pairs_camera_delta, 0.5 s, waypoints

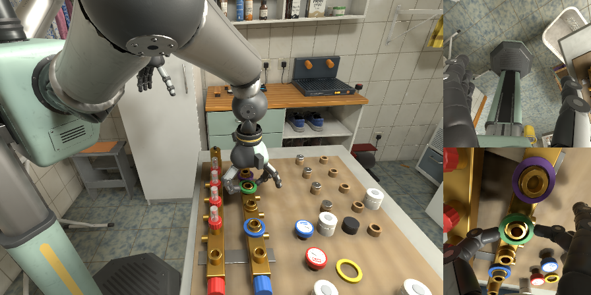R 71 109 606, 5 85 52, 92 -24 31, 43, tips 0 -32 129, 23 82 143, 0 29 131, -23 82 143. L -241 -221 853, 4 85 52, 83 26 -49, 126, tips 0 76 145, 23 -74 147, 0 -74 147, -23 -74 147. Base. Camera 482, -4 -85 -52

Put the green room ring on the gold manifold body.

R: position x=+1 y=+10 z=+6 rotation rx=+0.0 ry=+0.0 rz=-0.1 grip=-14 thumb thumb_x=+0 thumb_y=+3 thumb_z=-1 index index_x=+0 index_y=+0 index_z=+0 middle middle_x=+0 middle_y=-5 middle_z=-1 ring ring_x=+0 ring_y=+1 ring_z=+0 | L: position x=+0 y=+0 z=+1 | base forward=+0 left=+0 turn_left=+0.0
